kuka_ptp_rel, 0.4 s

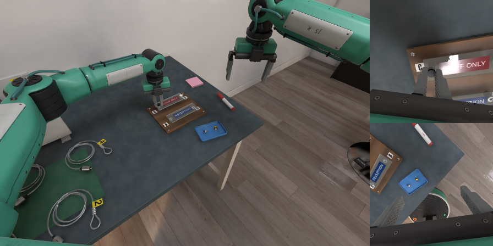R joints 99 30 -88 80 -83 98 -129, 674 -162 1049, 0 0 -100, 0 -100 0, 110. L joints 83 24 -91 64 86 -84 -119, 740 174 852, -1 0 -100, 36 -93 -1, 15. Torso joints 588. Camera 136 6 1379, 68 5 -73, 8 -100 0

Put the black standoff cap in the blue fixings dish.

R: PTP_REL {A1 -0.22, A2 0.06, A3 -0.10, A4 0.18, A5 -0.15, A6 -0.25, A7 0.08}
L: PTP_REL {A1 -0.90, A2 -0.02, A3 1.28, A4 -0.16, A5 -1.10, A6 -0.47, A7 47.10}
L: GRIP(0.0)
SET_torso({t1 3.2})
